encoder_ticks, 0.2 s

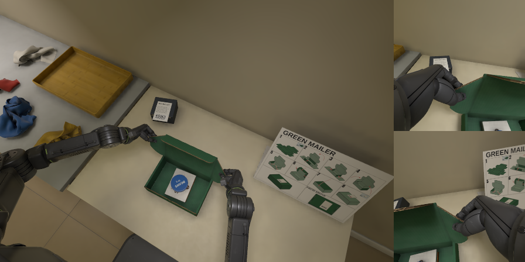R joints 18 28 -18 99 38 -59 61, 573 -160 197, 13 70 -70, 91 -37 -19, 0, tips 12 32 104, 17 43 106, 3 42 104, -11 39 103, -23 40 92. L joints 39 48 -56 99 42 -41 90, 574 152 195, 13 -70 -70, -91 -36 19, 0, tips 11 -31 104, 18 -42 105, 3 -42 105, -10 -41 103, -23 -40 92. Torso joints 848. Base. Camera 301 -186 1036, 41 21 -89, 47 -88 1
2251,2362,1841,3172,2479,1376,2747,0,12,32,104,17,43,106,3,42,104,-11,39,103,-23,40,92,2487,2592,1407,3169,2523,1578,3070,0,11,-31,104,18,-42,105,3,-42,105,-10,-41,103,-23,-40,92,848,0,0,2048

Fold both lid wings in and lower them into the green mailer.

2167,2304,1873,3246,2342,1378,2897,0,16,47,99,16,33,102,3,39,103,-11,36,101,-23,40,92,2387,2570,1467,3247,2339,1528,3294,0,15,-46,99,17,-33,101,3,-39,104,-10,-38,101,-23,-39,92,848,0,0,2048
